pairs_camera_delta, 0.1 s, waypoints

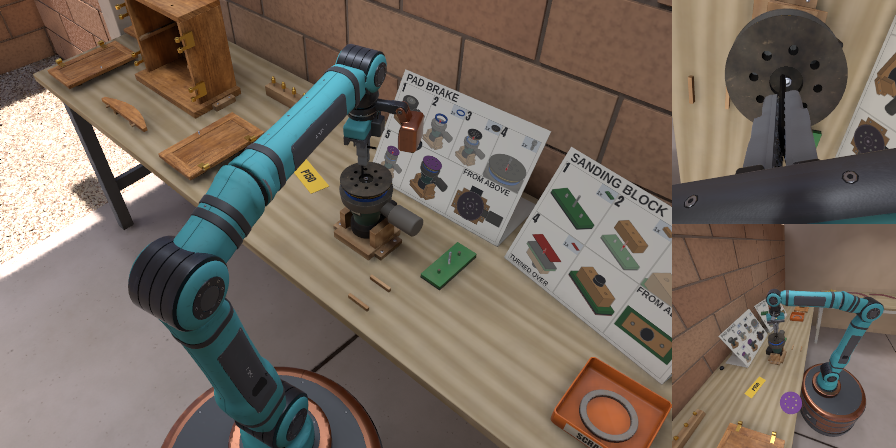R 62 -147 1305, 6 70 72, 36 -68 64, 5. Base. Camera 1084, -5 -70 -71

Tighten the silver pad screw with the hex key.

position x=+0 y=+0 z=+0 rotation rx=-2.7 ry=-34.7 rz=-35.5 grip=-4 | base forward=+0 left=+0 turn_left=+0.0
